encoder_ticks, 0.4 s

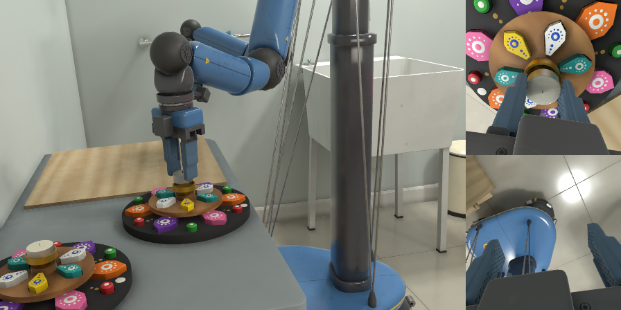R joints 20 -7 120 0 -114 -10, 362 -318 879, 0 0 -100, -17 -99 0, 94. L joints 54 19 91 0 -110 -7, 355 587 894, 0 0 -100, 72 -69 0, 36. Torso joints 710. Base. Camera 267 1516 1207, -1 -95 -30, -100 3 -6
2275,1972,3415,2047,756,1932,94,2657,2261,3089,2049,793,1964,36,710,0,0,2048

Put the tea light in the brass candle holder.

2274,1972,3415,2047,756,1932,94,2660,2261,3089,2048,792,1962,26,710,0,0,2048
